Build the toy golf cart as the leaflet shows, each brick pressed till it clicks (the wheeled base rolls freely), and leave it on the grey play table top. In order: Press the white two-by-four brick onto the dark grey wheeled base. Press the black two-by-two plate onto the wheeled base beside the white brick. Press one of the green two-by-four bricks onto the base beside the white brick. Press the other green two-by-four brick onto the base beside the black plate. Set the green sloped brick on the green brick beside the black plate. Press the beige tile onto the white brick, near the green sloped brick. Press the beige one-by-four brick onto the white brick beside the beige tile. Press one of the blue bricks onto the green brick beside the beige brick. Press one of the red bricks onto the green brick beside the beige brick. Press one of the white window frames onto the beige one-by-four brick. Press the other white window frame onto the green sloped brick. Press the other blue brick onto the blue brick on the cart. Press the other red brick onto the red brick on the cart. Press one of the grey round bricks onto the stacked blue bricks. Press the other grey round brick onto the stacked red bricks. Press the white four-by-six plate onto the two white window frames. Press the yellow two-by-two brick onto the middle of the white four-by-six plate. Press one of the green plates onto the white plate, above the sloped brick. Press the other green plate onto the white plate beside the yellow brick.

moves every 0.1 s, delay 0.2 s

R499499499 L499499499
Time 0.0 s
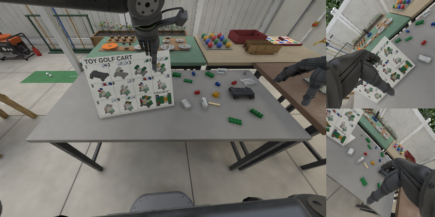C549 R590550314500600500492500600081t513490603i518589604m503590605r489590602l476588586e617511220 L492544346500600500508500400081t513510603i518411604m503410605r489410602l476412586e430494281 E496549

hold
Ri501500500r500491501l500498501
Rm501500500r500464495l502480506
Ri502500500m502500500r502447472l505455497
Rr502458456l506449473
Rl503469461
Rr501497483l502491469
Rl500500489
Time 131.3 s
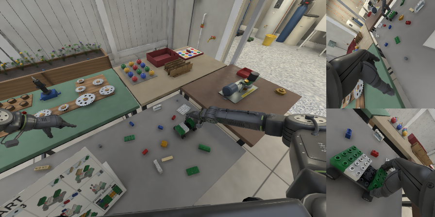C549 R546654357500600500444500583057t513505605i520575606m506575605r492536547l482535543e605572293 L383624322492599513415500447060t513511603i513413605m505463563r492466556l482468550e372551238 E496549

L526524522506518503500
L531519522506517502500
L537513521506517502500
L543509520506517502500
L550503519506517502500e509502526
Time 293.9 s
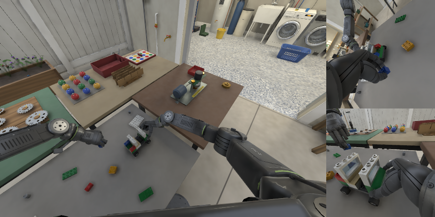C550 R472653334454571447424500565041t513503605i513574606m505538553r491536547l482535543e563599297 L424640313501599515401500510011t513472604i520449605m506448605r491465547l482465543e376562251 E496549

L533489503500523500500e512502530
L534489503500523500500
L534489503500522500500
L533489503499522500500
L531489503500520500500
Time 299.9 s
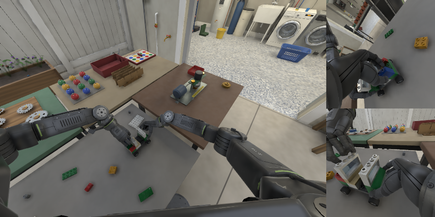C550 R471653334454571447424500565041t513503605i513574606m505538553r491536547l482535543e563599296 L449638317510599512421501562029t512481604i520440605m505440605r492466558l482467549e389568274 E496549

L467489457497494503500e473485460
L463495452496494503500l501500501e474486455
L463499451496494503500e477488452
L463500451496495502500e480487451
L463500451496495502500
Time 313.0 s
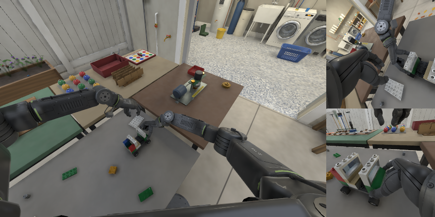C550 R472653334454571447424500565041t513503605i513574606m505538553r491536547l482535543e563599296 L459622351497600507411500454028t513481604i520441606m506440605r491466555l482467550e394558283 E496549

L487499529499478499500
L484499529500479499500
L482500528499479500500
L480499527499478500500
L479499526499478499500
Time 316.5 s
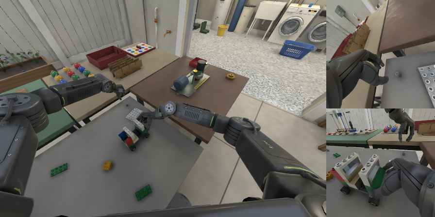C550 R471631334454571447424500565041t513503605i513574606m505538553r491536547l482535542e571589302 L434625386500600500490500400028t513481604i520441606m506440605r491466555l482467550e408557294 E496549

hold
L501500498
R500499499
hold
hold
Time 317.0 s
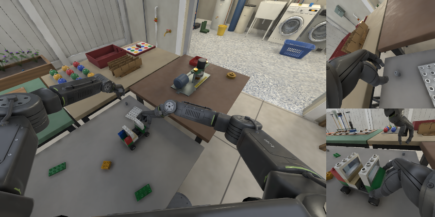C550 R472630334454571447424500566041t513503605i513574606m505538553r491536547l482535543e572588302 L433625386500600500490500400028t513481604i520441606m506440605r491466555l482467550e408557295 E496549

hold
L506508496
L511517495
L513523494
L511522495500499500500
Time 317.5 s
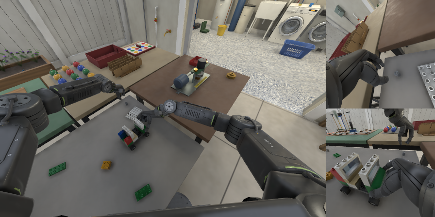C550 R471630334454571447424500565041t513503605i513574606m505538553r491536547l482535542e572588302 L435628385500600500490500400028t513481604i520441606m506440605r491466555l482467550e409558295 E496549

L507520496
L505518496
L503515497
L501513498
hold
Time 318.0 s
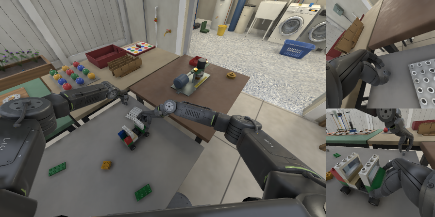C550 R471630334454571447424500565041t513503605i513574606m505538553r491536547l482535543e571588302 L438636384500600500491500400028t513481604i520441606m506440605r491466555l482467550e411563296 E496549

hold
L501500498
Lt500498501i500504500m499502501
Lt500496501i500506500m499504501
Lt500496500i500506499m500505500
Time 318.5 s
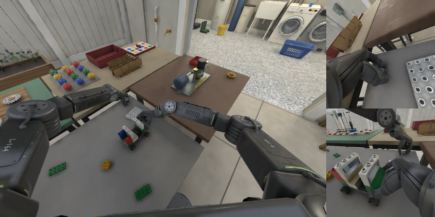C550 R471630334454571447424500565041t513503605i513574606m505538553r491536547l482535542e571589302 L438639384500600500491500400027t513481604i520442606m506441605r491466555l482467550e412565296 E496549

Rt500513500 Lt500494500i500506500m500506500
Lt500495500i500505500m500506500
Lt500496500i500505500m500506500
Lt500495500i500506500m500506500
Lt500499500i500506500m500501500
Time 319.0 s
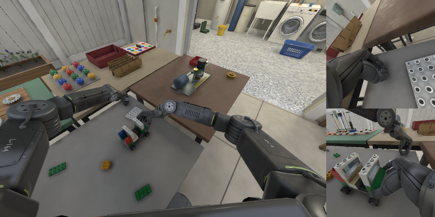C550 R471630334454571447424500565041t513503605i513574606m505538553r491536547l482535542e571589302 L438639384500600500491500400012t513474605i520451606m505450606r491466555l482467550e412565296 E496549

Lt500496499i500502499m500502499
Lt500491497i499502498m500504497r500500499l500500499
Lt501489496i499502498m500505497r500500497l500500498
Lt501490497i499503499
Li499504499l501500498
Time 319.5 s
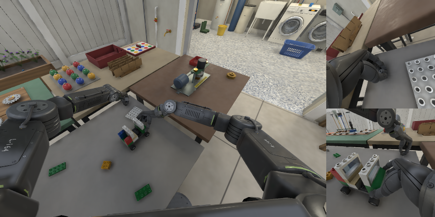C550 R471630334454571447424500566041t513503605i513574606m505538553r491536547l482535543e571588302 L438639384500600500491500400009t513473604i520452605m505450605r492466554l482467549e412565296 E496549

Lr500500498l501499498
Li499505498r500500498
hold
Lr500500498l500500498
hold
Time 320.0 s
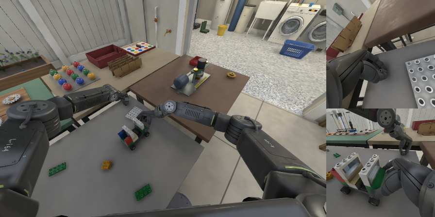C550 R471630334454571447424500566041t513503605i513574606m505538553r491536547l482535543e572588302 L438639384500600500491500400009t513473604i520453605m505450605r492466551l483466546e412565296 E496549

hold
Lr500499498l500499498
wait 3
L500485497500503500500
L500471496500507501500
L498459490500513501500
L496456483500518500500e474477487
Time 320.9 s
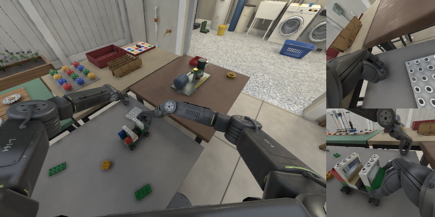C550 R471630334454571447424500565041t513503605i513574606m505538553r491536547l482535542e571588302 L438637384500600500489500401009t513473604i520453605m505450605r492465548l482465543e410563295 E496549

L492457475500521500500t501489497m499506498r500499499
L491458469500523499500t501488496i499505498
L490458466499524500500
L490458465499524500500i499506498m500507497
L489459465499524500500
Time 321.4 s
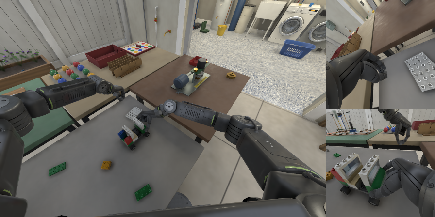C550 R471630334454571447424500565041t513503605i513574606m505538553r491536547l482535542e572588302 L435617374500600501459500409008t513472604i520452605m505450606r492464547l482465543e397553286 E496549

L490460465499524499500
L492463465500524499500
L495467465500524500500e484492480
L498473464499524500500e487494482
L500478464499524500500e490495485
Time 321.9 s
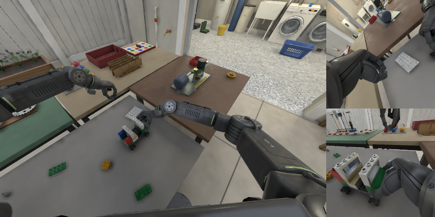C550 R472630334454571447424500565041t513503605i513574606m505538553r491536547l482535543e572588302 L431601359500600501430500428008t513472604i520453605m505450606r492464547l482465543e386550275 E496549

L503485464499524500500e491499486
Rt502513500i500488499 L507490464499524500500e492501489
L510496464499524500500e494503491
L513502464499524500500e494504492
L516508463499524499500e496504494
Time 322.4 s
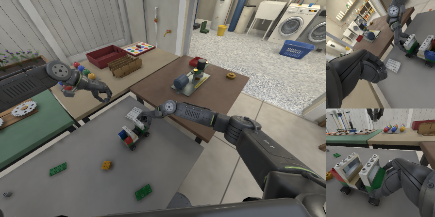C550 R471631334454571447424500565041t513503605i513574605m505538553r491536547l482535542e571589302 L432595344499600501410500457008t513472604i520453605m505450606r492464547l482465543e382549268 E496549

Rt501511500i500490500 L519513463499524499500
Rt501509500i500492500 L522518463499523500500
Rt501508500i500493500 L524523463499523500500
Rt502507500i501494500r500500501 L525526463499523500500
Rt501505500i500496500m500500501l500500501 L525526465499522500500
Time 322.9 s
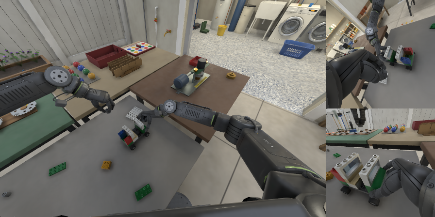C550 R471630334454571447424500565041t512503605i512574605m505538553r491536547l482535543e572589303 L439599330500600501401500488008t513472604i520453605m505450606r492464547l482465543e381551265 E496549

Rt501504500i500497500m500499502r500500502l500500502 L522523470500519500500
Rt500502500i500498500m500499503r500499502 L518517476500515500500
Rt500501500i500499500m500499503r500499503l501499502 L511510485500509500500
Rm500500503r500499503l501499502
Rt501500500m500500503l501499503
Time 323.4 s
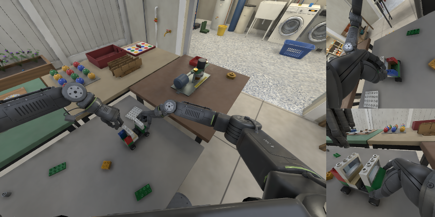C550 R471630334454571447424500565042t512502604i512575605m505537555r491535549l481535544e571589303 L449609317500600500401500516008t513472604i520453605m505450606r492464547l482465543e381555266 E496549

Ri501499500m500500503r500499502
hold
Rm500500502r500500502l500500501
Rt500501500i500500501l500500501
hold
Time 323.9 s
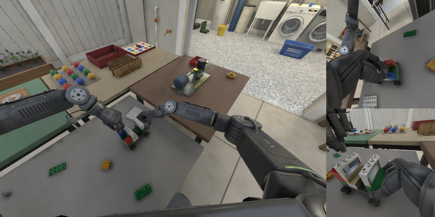C550 R471630334454571447424500566043t513501604i513575605m505537560r491534553l482533548e572589303 L449610317500600500402500518008t513472604i520453605m505450606r492464547l482465543e381555266 E496549

Rm500500501l500500501 L501500500
Rt500505501i500495500
Rt500510501i500490500m500500498r500500499l500500499
Rt501514501i501486500r500500498l501500498
Rm500500497
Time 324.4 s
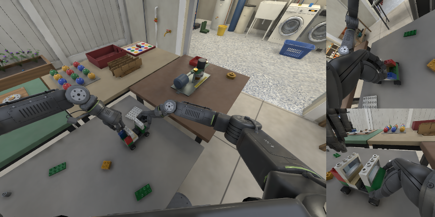C550 R471630334454571447424500566041t513502605i513574606m505537560r491534553l482533548e572589303 L449610317500600500402500518008t513472604i520453605m505450606r492464547l482465543e382555267 E496549

Rm500500497r500500498l501501498
Rt500513500r500500498 L501499499
Rm500500497r500500498l500500498
L500502499500500497500
Rm500500498r500500498l500500498 L497507499499500492500
L495511499498500489500
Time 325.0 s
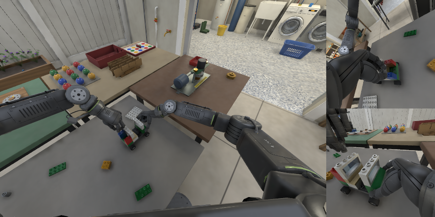C550 R471630334454571447424500565040t513503605i513574606m505537555r492534550l482534545e571589303 L449610317500600500402500518008t513472604i520453605m505450606r492464547l482465543e381556267 E496549

Rm500501498r500501498 L495512499498500489500
L498510499499500491500
L500507500499500494500
L501504500
L501503499
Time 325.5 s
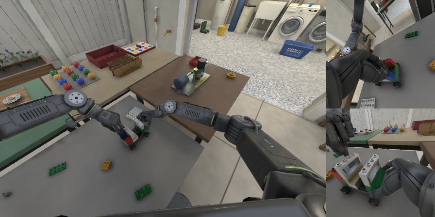C550 R472630334454571447424500566040t513503605i513574606m505538553r492535548l482534544e572589303 L448615317514599498403514518008t513472604i520453605m505450606r492464547l482465543e381559264 E496549

hold
L502501498
L504500498
L505500498500501501500e502497505
L505500499501501503500
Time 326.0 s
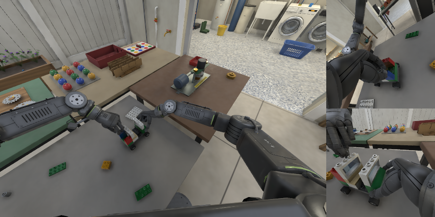C550 R471630334454571447424500565040t513503605i513574606m505538553r492535548l482534544e572589303 L448616317516599497403516518008t513472604i520453605m505451605r492464547l482465543e381560264 E496549

L505500499502500507500
L504500499502500510500
L502500499502500511500t499490497m500506497
L501501499502500509500t499489497i498505498
L500502499t499491497
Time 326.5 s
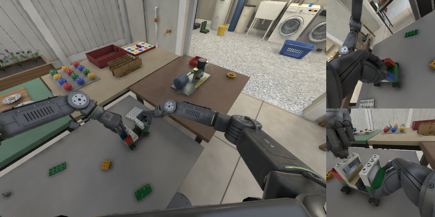C550 R472630334454571447424500566040t512503605i513574606m505538553r492535548l482534544e572588303 L449616317507600499402507519008t513472604i520454605m505451605r492464547l482465543e382558266 E496549

L500503499t500490497
L501502499500500501500t500488496
hold
hold
hold
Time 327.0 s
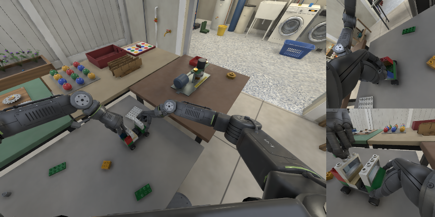C550 R471630334454571447424500566040t512503605i513574606m505538553r492535548l482534544e571588303 L449617317501600500402501519008t513472604i519454605m505451605r492464547l482465543e382557267 E496549

hold
hold
L500502499
L500504499
hold
Rt501513500i500486499r500501499l500501499
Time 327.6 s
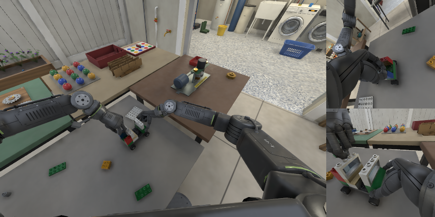C550 R471630334454571447424500566040t512503605i513574606m505538553r492535548l482534544e571588303 L449617317501600500402501519008t512472604i519454605m505451605r492464547l482465543e382557267 E496549

L501501500
L501499500t501491498i499504499m500505499
Lt500497499i500501499m500502499
Lt500501500i500499500m500500499
Rt502512500i501488500 L500500499t500501500i500499500m500499500
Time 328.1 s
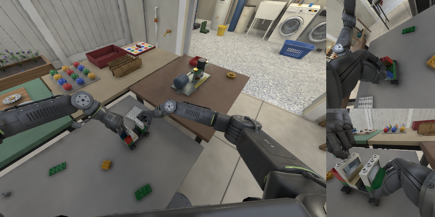C550 R471630334454571447424500565041t512503605i512574605m505538553r492536547l482535543e571588303 L449617317501600500402501519009t513473604i519453605m505450605r492464547l482465543e382557267 E496549

Lt500502500i500498500m500498500
Rt501511500i501489500 Lt500502500i500498500m500498500
Lt500505500i500492500m500494500r500501501l500500501
Rt501510500i501490500 Lt500506500i500490500m500492500r500502503l501502502
Lm500494500r500501505l500501504
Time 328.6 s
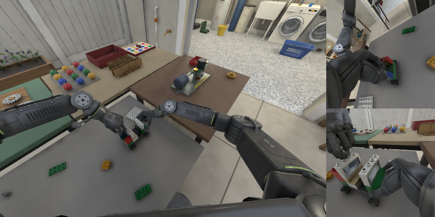C550 R471630334454571447424500565041t513502605i513574606m505538553r492536547l482535543e572588303 L449617317501600500402501519014t512476604i520450605m505447605r492464547l482465543e382557267 E496549

Rt501509500 Lm500495500r500501504l500501503
Rt501508500i500492500
Rt501507500i500493500 Lm500496501r500500502l500500503
Rt501506500i500495500m500500501r500500501l500500501 L501497499r500500502
Rt501504500i500497500m500500502 L501485499500499500500
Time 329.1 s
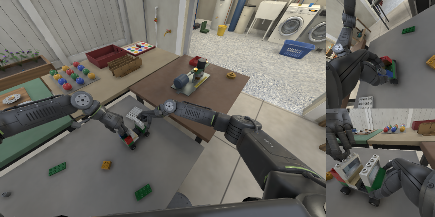C550 R472630334454571447424500565041t512502604i513574606m505538553r492536547l482535543e572588303 L449617317501600500402501519028t512481604i520441605m505441605r492466552l482467547e382557267 E496549

Rt501503501i500498500m500499503r500499502l501499502 L500472498500498500500r500500502
Rt501502501i500499500m500499503r500499503l501499502 L494464495500493500500l500500501
Rm500499503r500499503l501499503 L484463490500487500500m500501500
Rt501505500i500496500m500500503 L469468483500482500500
Rt501509500i501491500m500500501l500500501 L456474477500479500500m500502499
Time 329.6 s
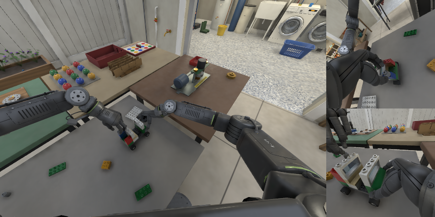C550 R471630334454571446424500565042t512501605i512575605m505537556r492535550l482534545e571588302 L448608316501600500401501514029t512481604i520441605m505438606r492466555l482467550e379554262 E496549

Rt501514500i501487500m500501498r500501498l500501499 L448479472500478500500
Rt501512500i501489500m500500497r500500498l500500498 L445480471500477500500m500501500
Rt500508500i500492500r500500498l500500498 L444481470499477501500
Rt501505500i500495500m500500498r499501498l500500498 L444481471499478501500
Rt501503500i500497500m500501500r499501499l500501500 L444485470499478500500
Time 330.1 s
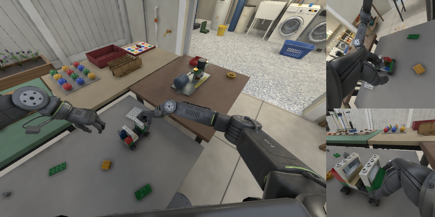C550 R472630334454571447424500565040t512502604i513574605m505537555r492535549l482534545e572589303 L426596305501600501402501479028t512481604i520441605m505440605r492466555l482467550e372550234 E496549

Rt501503500i500498500m500500501r500500501l500500501e499500500 L443489471499477500500e507501440
Rt500502500i500498500m500500503r500499502l500499502 L443495470499477500500
Ri500499500r500499503l501499502 L444499471499477501500
Rt500501500m500500503l501499502 L445505471500477501500
Ri500499500r500500502 L446510471500477501500
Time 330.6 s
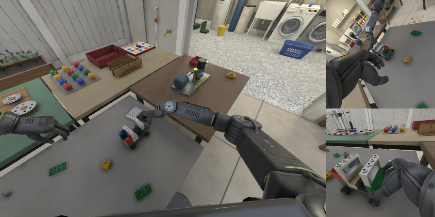C549 R472630334454571447424500565042t512502604i512575605m505537557r491535550l482534546e572589303 L403592293501600501413501450028t512481604i520441605m505440605r492466555l482467550e375550208 E496549

Rm500500502r500500502l500500502 L447515472499477500500e514501465
Rt501501501m500500502e500501500 L447520472499477500500e514503471
L448525473499477501500e513505477
Ri500499500r500499501 L449530473500477501500e511504481
Rt500504500i500497500 L450533473500477501500
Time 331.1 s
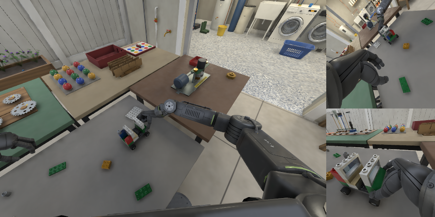C549 R472630335454571447424500566043t512501605i512575605m505537560r491535553l482533548e572589303 L377599280501600500438501421028t512481604i520441605m505440605r492466555l482467550e382550193 E496549

Rt500509500i500492501m500500499r500500499l500500499 L451535473500478501500
Rt501514500i501487500m500500497r500500498l500500498 L451535474500478501500
Rt501511500i501489500r500500498 L452535475499478501500
Rm500500497r500500498l501501498 L455532476499479501500
Rt500508500i500492500m500500497r500500498l501501498 L459529479500481501500
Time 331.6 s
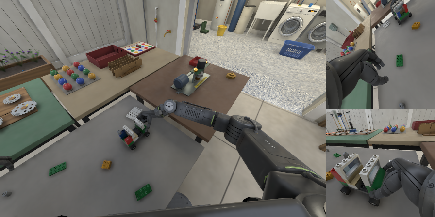C549 R472630335454571447424500566040t512503605i513574605m505537558r492534552l482533547e572589303 L355615269501600500468501405028t512481604i520441605m505440605r492466555l482467550e385553188 E496549

Rt500506500i500494500r500500498 L467523483500485501500
Rt500504500i500496500r500501498l500500499 L475518487500488501500
Rt500503500i500497500m500500501r500501500 L485510492
Rt500502500i500498500m500500502l500500501
Rm500500503r500500502l500499502 L499500499500499501500
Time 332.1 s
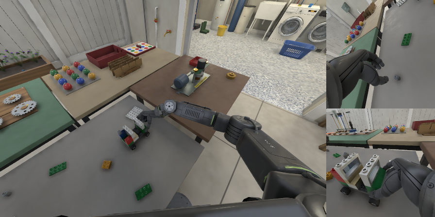C549 R472630335454571447424500566041t512502604i512574605m505537555r492534550l482534545e572589303 L342624262501600500489500401028t512481604i520441605m505440605r492466555l482467550e385556189 E496549

Ri500498500m500500503r500500502l500499502
Rt500502500i500499500r500500502l500499502
Rm500500502r500500502
Rt500501500l501500502 L502501499
L507508497
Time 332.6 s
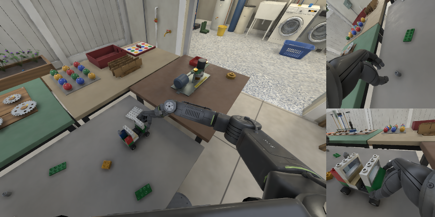C549 R472630335454571447424500566042t512502604i512575605m505537560r492534553l482533548e572589303 L341625261500600500491500400028t512481604i520441605m505440605r492466555l482467550e385556189 E496549

Rm500500501r500500501 L512517494
L514522493
L513523493
L508522494
L498502498
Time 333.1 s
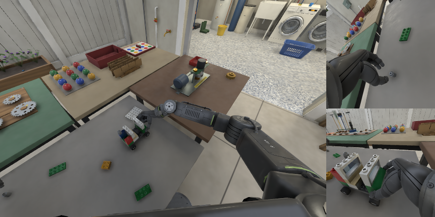C550 R471630334454571447424500566042t512501604i512576605m505537561r492534554l482533549e570589302 L343629260499600500491500400028t512481604i520441605m505440605r492466555l482467550e384557187 E496549

hold
hold
hold
hold
L498502499e499496501
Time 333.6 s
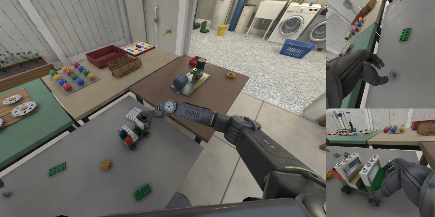C550 R471630334454571447424500566042t512502604i512576605m505537561r492534554l482533549e570589302 L343629260499600500491500400028t512481604i520441605m505440605r492466555l482467550e384557187 E496549

L498502499500500500500e498491502
Le495488506
hold
L499501498
hold
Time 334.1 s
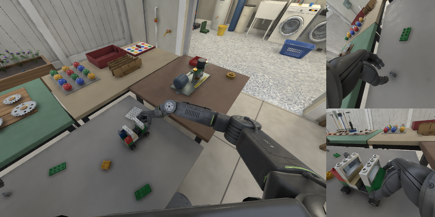C549 R471631335454571447424500566042t512501604i512575605m505537561r492534554l482533549e571589303 L343630260499600500490500400028t512481604i520441605m505440605r492466555l482467550e384555189 E496549

hold
hold
L500490499t500495500i500504500m500505500
L500481499
Rr500499501 L500474499i500504500m500505500
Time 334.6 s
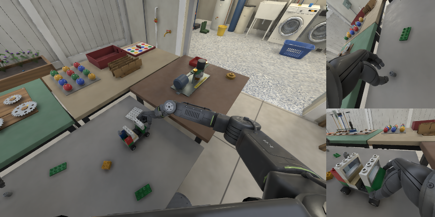C549 R471631335454571447424500566043t512501604i512575605m505537561r492534554l482533549e571589303 L343629260499600500490500400024t512479604i520443605m505443605r492466555l482467550e384554189 E496549

L502472499t500496500i500504500m500505500
Rm500500501 L502471500t500496500i500504500m500505500
L502472499t500496500i500504500m500505500
L501473499t500496500i500504500m500505500
L501476499t500496500i500504500m500505500
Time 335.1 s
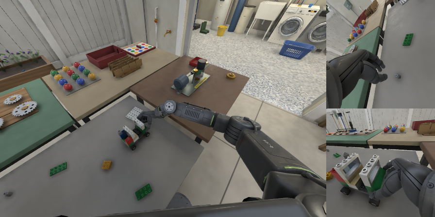C549 R472631335454571447424500566042t512501604i512575605m505537562r492534555l482533549e571589303 L343617260499600500491500400011t513473604i520449605m505451605r492466555l482467550e386550186 E496549

L501483500t500496500i500504500m500505500
Lt500496500i500504500m500505500
Rt501501501 Lt500496500i500505500
Lt500495500i500505500
Li500503500
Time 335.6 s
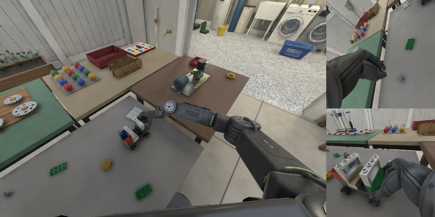C549 R472631335454571447424500566043t512501604i512575605m505537562r492534555l482533549e571589303 L343612261499600500491500400000t513467604i520455605m505457606r492466555l482467550e387547185 E496549

Rt501503500i501498500 L501499499t500495498i499502499m500503498l501500500
Rt500504500i500496500m500500499r500500499 Lt501490496i499505498m500505497r500500498l501500498
Rt500501500i500499500m500500499r500500499 Lt501492497i499504499
Rt500499500i500501500m500500501r500500501 Lt500496499i500502499m499502499r500500497l500500498
Rt500498500i500502500m500500501r500500501 Li499502499m499502499l500500498
